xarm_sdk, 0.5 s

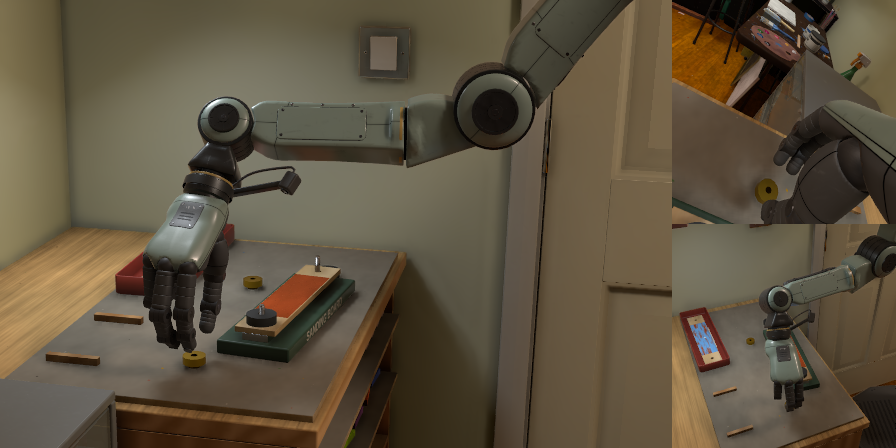R 578 361 910, 0 0 -100, -8 100 0, 42, tips 19 26 149, 31 87 150, 8 87 150, -13 49 80. Camera -190 1415 1407, 46 -85 -27, -88 -48 2
arm.set_servo_cartesian([577.6, 360.8, 909.8, -179.9, 0.2, -175.4])
arm.set_gripper_position(307)
arm.move_thumb(19.4, 26.0, 148.7)
arm.move_index(30.5, 86.5, 149.8)
arm.move_middle(8.4, 86.9, 150.1)
arm.move_ring(-13.5, 48.6, 79.7)

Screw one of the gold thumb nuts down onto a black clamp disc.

arm.set_servo_cartesian([577.5, 359.8, 881.2, -179.9, 0.2, -175.4])
arm.set_gripper_position(236)
arm.move_thumb(19.4, 30.7, 148.2)
arm.move_index(30.5, 83.4, 149.8)
arm.move_middle(8.4, 82.5, 149.6)
arm.move_ring(-13.5, 48.6, 78.6)
